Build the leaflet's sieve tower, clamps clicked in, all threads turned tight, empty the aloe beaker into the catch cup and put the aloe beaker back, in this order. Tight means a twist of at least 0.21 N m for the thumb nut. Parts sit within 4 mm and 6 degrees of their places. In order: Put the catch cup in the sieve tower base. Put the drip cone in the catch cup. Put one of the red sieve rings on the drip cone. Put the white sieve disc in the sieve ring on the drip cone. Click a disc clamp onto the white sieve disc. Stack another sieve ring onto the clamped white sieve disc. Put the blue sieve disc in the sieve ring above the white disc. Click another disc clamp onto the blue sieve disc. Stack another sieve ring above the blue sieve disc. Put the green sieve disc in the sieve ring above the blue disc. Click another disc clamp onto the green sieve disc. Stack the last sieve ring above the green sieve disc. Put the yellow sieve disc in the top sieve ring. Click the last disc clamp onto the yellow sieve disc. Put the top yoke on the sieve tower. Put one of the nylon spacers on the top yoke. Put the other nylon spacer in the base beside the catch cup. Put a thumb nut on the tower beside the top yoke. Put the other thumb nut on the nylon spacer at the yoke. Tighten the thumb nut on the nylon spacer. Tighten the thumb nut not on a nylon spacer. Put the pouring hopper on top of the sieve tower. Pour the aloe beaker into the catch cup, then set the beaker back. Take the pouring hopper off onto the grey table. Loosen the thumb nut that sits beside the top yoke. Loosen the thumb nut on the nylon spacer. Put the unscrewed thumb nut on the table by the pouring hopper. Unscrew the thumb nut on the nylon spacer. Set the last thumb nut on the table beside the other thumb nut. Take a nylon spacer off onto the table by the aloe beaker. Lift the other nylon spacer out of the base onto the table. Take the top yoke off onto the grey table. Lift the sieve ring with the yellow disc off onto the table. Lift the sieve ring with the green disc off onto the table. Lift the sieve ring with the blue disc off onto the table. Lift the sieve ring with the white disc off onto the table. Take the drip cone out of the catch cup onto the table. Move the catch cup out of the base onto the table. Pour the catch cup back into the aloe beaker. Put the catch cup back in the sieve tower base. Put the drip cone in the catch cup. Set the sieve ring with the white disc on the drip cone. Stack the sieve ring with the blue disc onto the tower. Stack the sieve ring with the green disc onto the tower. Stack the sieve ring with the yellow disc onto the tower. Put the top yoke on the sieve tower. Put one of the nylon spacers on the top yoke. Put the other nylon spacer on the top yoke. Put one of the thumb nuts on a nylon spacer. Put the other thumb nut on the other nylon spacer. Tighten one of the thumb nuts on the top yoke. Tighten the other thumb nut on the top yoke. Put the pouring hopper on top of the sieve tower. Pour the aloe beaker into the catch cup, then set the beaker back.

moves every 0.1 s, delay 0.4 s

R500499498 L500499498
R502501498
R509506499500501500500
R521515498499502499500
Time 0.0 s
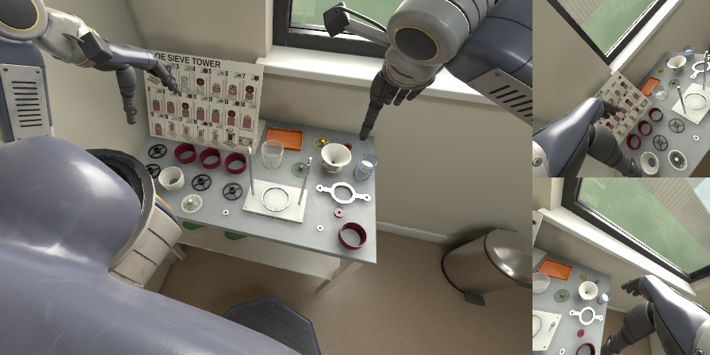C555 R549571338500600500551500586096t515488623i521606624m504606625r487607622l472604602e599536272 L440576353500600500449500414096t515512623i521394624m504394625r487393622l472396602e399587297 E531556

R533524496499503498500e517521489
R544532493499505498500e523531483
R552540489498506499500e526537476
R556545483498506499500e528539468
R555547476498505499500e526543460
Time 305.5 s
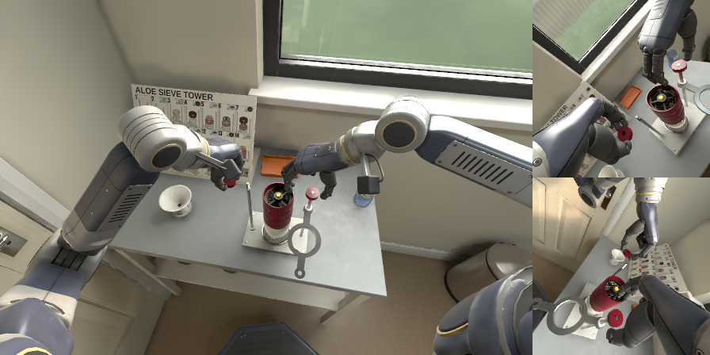C551 R522606329500600500406500533061t515509624i524585625m507585625r490540566l478539560e615560287 L475605334500600499453499412023t515473624i524435625m506436625r489458556l478459551e410602287 E495552

L474545489500505501500
L476544488500504501500
L477542489500504500500
L478540490500504500500t501489498i499506499r500499500
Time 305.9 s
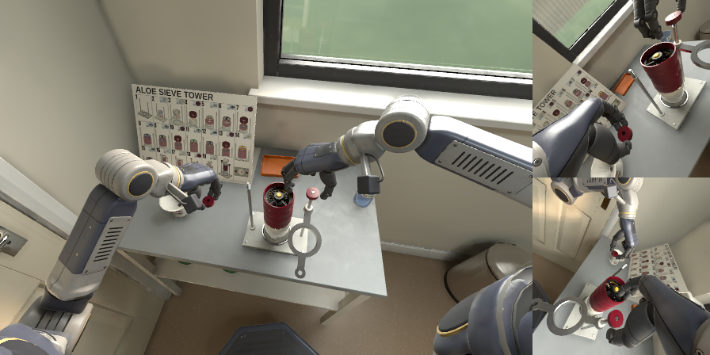C551 R522605329500600500406500533061t515509624i524585625m507585625r490540566l478539560e615560287 L460624332501600500446500416023t515473624i524435625m506436625r489458556l478459551e407615262 E495552

L479538490500504501500e522508475
L480536490500504501500
L483528492500503500500
L488519494500502500500
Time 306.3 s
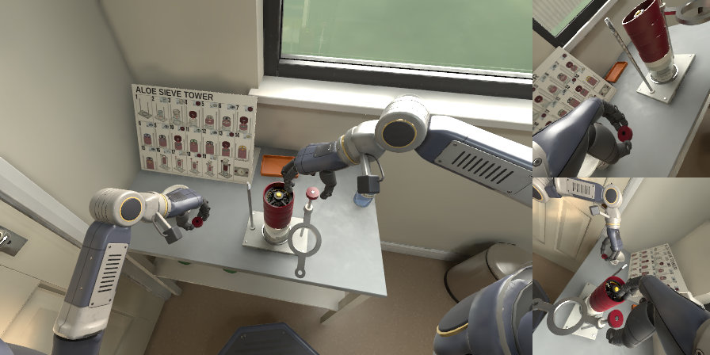C551 R522605329500600500406500533061t515509624i524585625m507585625r490540566l478539560e615560287 L450643328501600500441500419023t515473624i524435625m506436625r489458556l478459551e417625242 E495552

L494509497
hold
L500500499
hold
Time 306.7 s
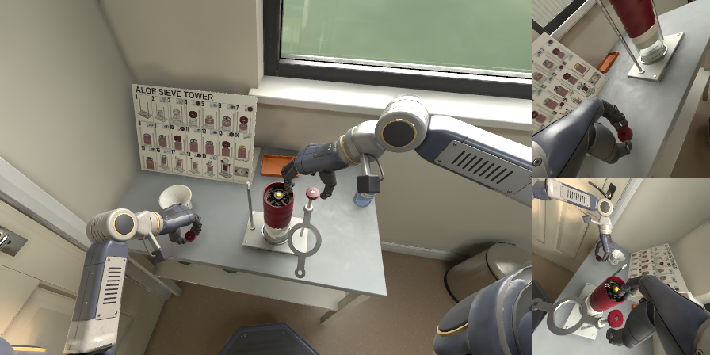C551 R522605329500600500406500533061t515509624i524585625m507585625r490540566l478539560e615560287 L442657324501600500437500423023t514473624i524435626m506436625r490457556l478459551e427628233 E495552

hold
hold
R506500496t500509500i500495500m500492500 L500505498
R511500495500502500500t500510500m500490500 L500510498
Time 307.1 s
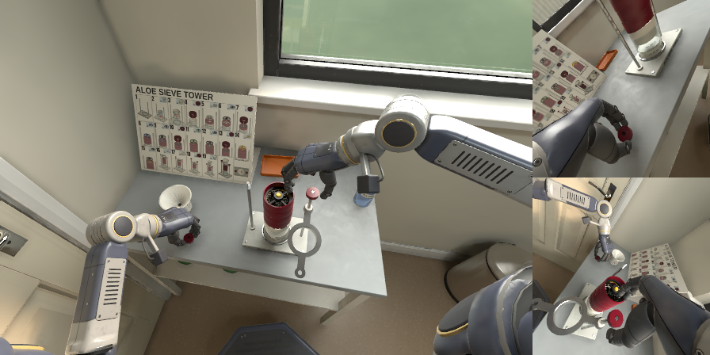C551 R522605329500600500406500533061t515509624i524585625m507585625r490540566l478539560e615560287 L441659324500600500436500423023t514473624i524435626m506436625r490457556l478459551e428628233 E495552

R509500496500516500500t500505500i500495500m500495500 L500510499
R503500497500531500500t500503500i500495500m500496500e504487493 L500508499e502500500
R499500498500538500500t500502500i500495500e500488502 L500506499e502500500
R498499499500540500500t500499500i500499500m499500500
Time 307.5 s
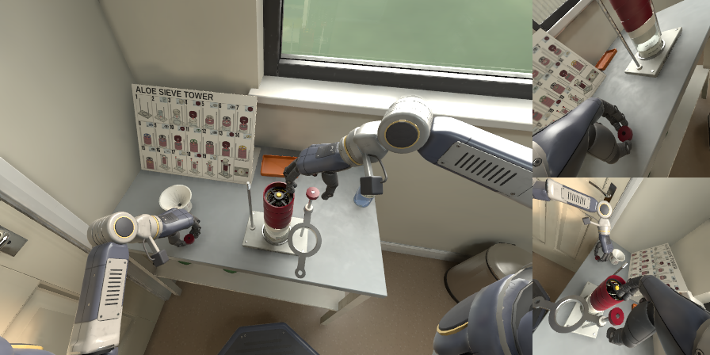C551 R523606329500600500406500533054t515513624i524582625m507581625r490540566l478539560e616560286 L441660324500600500436500423023t514473624i524435626m506436625r490457556l478459551e429628232 E495552

R499499499499541500500t500504500i500498500m500498500l501500499
R499499500500542500500t500499500i500500501m500499500l501500500 L499501499
R499499500500543500500t500504500i500498500m500497500l500500499
R499500500500544500500t500500499i500499500m500500501l500501500e462494547
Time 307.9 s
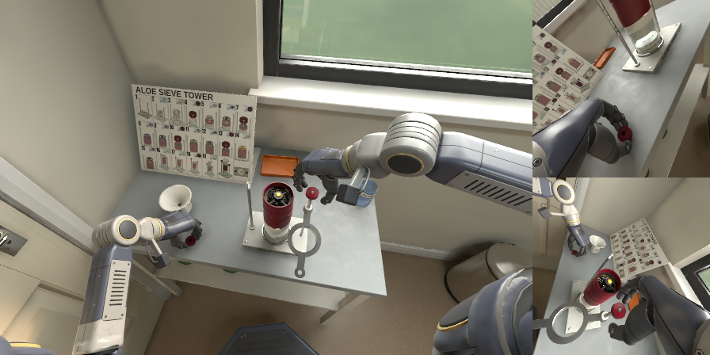C551 R525606328501600500430500571043t515518624i524576625m506575625r490540566l478539560e618557283 L441663324500600500436500423023t514473624i524435626m506436625r490457556l478459551e431628232 E495552

R499499499501533500500t500501500i500498500m500501500
R500499498500515499500m500501500
hold
R501500498500500500500
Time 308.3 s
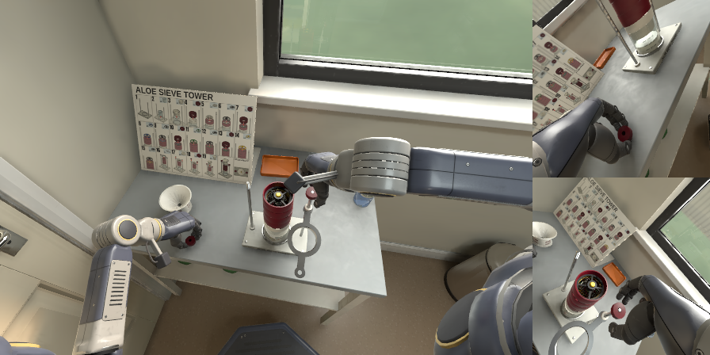C551 R525606328500600499485501599040t515519624i524575626m506574625r490540566l479539559e609554296 L441663324500600500436500423023t514473624i524435626m506436625r490457556l478459551e431628232 E495552

Rl500499500
hold
Rt500501500i500498500m500499500
Rt500509500i500490500m500491500
